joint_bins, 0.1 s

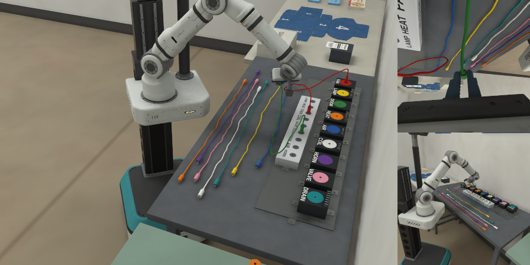R joints -52 36 93 40 79 44, 260 483 140, -70 13 -71, -18 -98 -1, 12. Torso joints 479. Base. Camera 1651 -252 994, -78 21 -59, 26 96 0

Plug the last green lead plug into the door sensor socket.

123 125 118 115 128 138 0 128 128 128 128
